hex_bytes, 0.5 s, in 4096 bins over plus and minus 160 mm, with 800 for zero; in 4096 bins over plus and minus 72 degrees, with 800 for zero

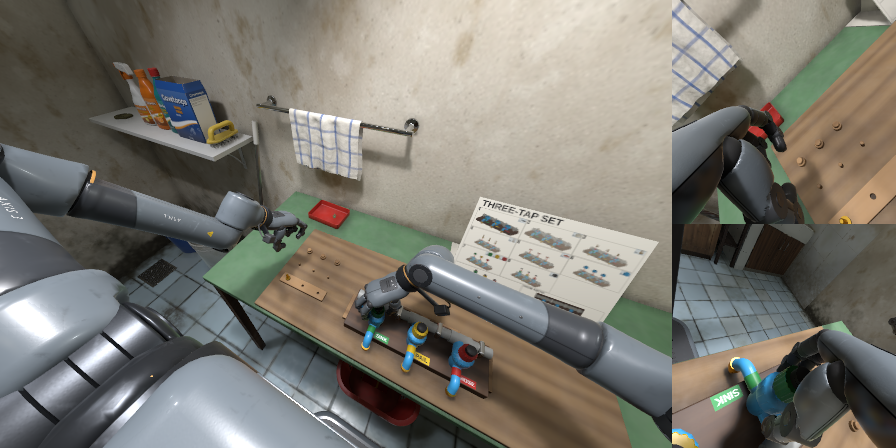R 113 596 271, 1 100 1, -100 1 -6, 48, tips 17 14 124, 27 79 125, 6 79 125, -13 40 65. L -141 520 459, 0 100 1, -62 1 -79, 22, tips 18 -20 108, 26 -73 109, 6 -44 75, -13 -40 66. Base. Camera 701, 0 69 72, 100 0 0

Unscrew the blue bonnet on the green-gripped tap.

8247F580780280FD978048008008008008008008008008008037FD80F800800800800800800C5C800800800800800800800800800800800800800800800
